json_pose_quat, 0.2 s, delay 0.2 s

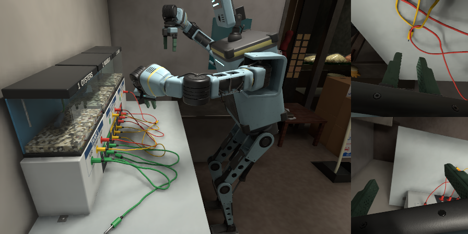R 402 -257 377, -1 0 -100, -41 91 1, 110. L 512 96 130, -21 -45 -87, 91 -41 0, 26. Base. Camera 476 1118 545, -8 -90 -42, -100 8 3
{"right": {"position": [0.402, -0.257, 0.377], "rotation": [0.007, 0.210, -0.978, -0.004], "gripper": 0.110}, "left": {"position": [0.512, 0.096, 0.130], "rotation": [0.137, 0.812, 0.523, -0.218], "gripper": 0.026}, "base": [0.000, 0.000, 0.000]}

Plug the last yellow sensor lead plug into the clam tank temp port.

{"left": {"position": [0.511, 0.095, 0.108], "rotation": [0.138, 0.812, 0.523, -0.217]}}
